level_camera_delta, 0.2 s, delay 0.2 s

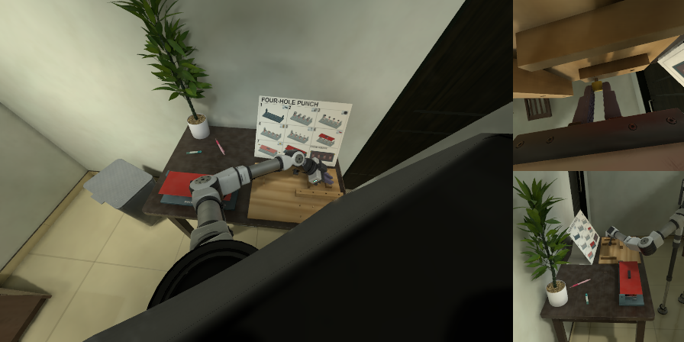R 334 646 437, 82 57 -9, 11 0 99, 15. Camera 693, 0 80 60, 100 0 0

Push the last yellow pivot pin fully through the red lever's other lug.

R499468500500500500493
